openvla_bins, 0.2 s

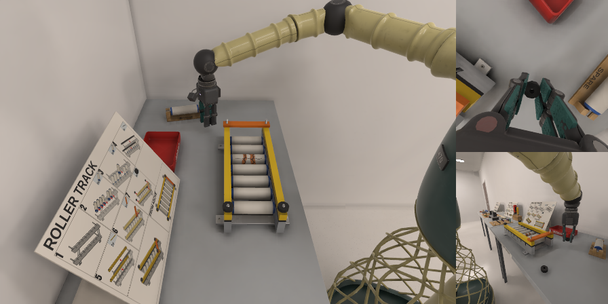R -79 -129 1110, -1 77 63, -47 -57 68, 24. Base. Camera 665, 2 -77 -63

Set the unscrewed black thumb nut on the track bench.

128 142 140 129 148 144 1 128 128 128
